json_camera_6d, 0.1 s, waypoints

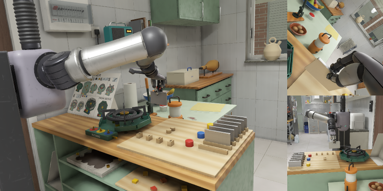R 72 -14 1076, 10 95 28, 65 -28 71, 0, tips 12 33 104, 20 44 105, 6 44 105, -8 36 47. Base. Camera 390, -8 -98 -20
{"arm": {"position": [0.072, -0.014, 1.076], "rotation": [-0.756, -0.114, 0.645, 0.648, -0.279, 0.709], "gripper": 0.000, "thumb": [0.012, 0.033, 0.104], "index": [0.020, 0.044, 0.105], "middle": [0.006, 0.044, 0.105], "ring": [-0.008, 0.036, 0.047]}, "base": [0.000, 0.000, 0.000]}

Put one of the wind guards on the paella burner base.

{"arm": {"position": [0.029, -0.020, 1.169], "rotation": [-0.768, -0.062, 0.637, 0.625, -0.288, 0.726], "gripper": 0.000, "thumb": [0.015, 0.050, 0.096], "index": [0.018, 0.036, 0.102], "middle": [0.004, 0.036, 0.101], "ring": [-0.008, 0.035, 0.047]}, "base": [0.000, 0.000, 0.000]}
